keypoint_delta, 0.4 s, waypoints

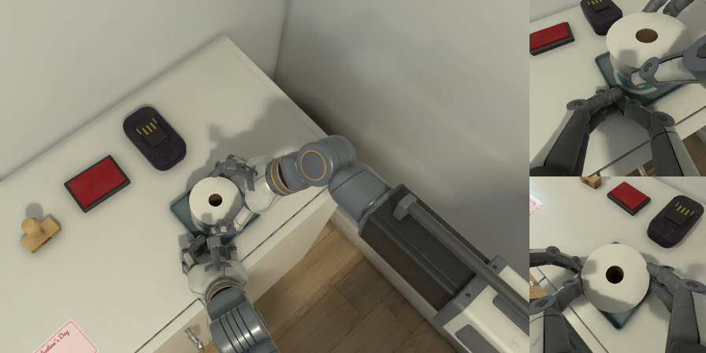R -5 840 307, -61 79 3, 5 0 100, 81, tips 0 -53 146, 12 45 147, -12 46 147. L -30 882 234, -24 71 66, 97 12 23, 0, tips 0 7 145, 12 -2 145, -12 -6 147. Camera 905, 8 92 39, 100 -9 0

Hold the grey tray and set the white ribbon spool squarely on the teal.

R500500500499500478501500522t500491500i500514500m500513500 L500500500500501500500501500t500494497i500502499m500508497
